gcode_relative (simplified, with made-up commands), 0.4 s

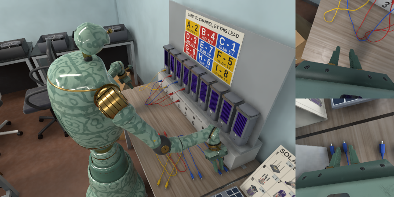R 466 -526 24, -9 -49 -86, -98 17 0, 24. L 365 275 156, 38 -1 -93, -1 -100 1, 28. Base. Camera -108 -829 981, 38 68 -63, 85 -53 -6

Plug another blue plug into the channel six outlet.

T1 G91 G1 X-0.1 Y-1.6 Z-5.3
